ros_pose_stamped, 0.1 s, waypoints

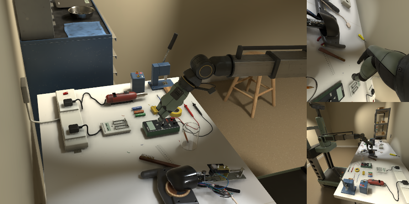R 845 -75 192, 16 -44 -88, 83 54 -12, 23, tips 15 22 125, 15 76 126, 7 43 74, -10 40 66. Camera 1247 893 941, -29 -78 -55, -95 31 5
pose: {position: {x: 0.8445, y: -0.0751, z: 0.1915}, orientation: {x: 0.451, y: 0.859, z: -0.164, w: 0.178}}
gripper: {position: 0.0232}
thumb: {thumb_x: 0.0149, thumb_y: 0.0216, thumb_z: 0.1249}
index: {index_x: 0.0149, index_y: 0.0762, index_z: 0.1256}
middle: {middle_x: 0.0065, middle_y: 0.0434, middle_z: 0.0740}
ring: {ring_x: -0.0100, ring_y: 0.0404, ring_z: 0.0656}

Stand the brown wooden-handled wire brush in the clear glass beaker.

pose: {position: {x: 0.8860, y: -0.0664, z: 0.1839}, orientation: {x: 0.421, y: 0.893, z: -0.113, w: 0.108}}
gripper: {position: 0.0185}
thumb: {thumb_x: 0.0150, thumb_y: 0.0246, thumb_z: 0.1248}
index: {index_x: 0.0149, index_y: 0.0712, index_z: 0.1256}
middle: {middle_x: 0.0065, middle_y: 0.0435, middle_z: 0.0729}
ring: {ring_x: -0.0100, ring_y: 0.0406, ring_z: 0.0656}
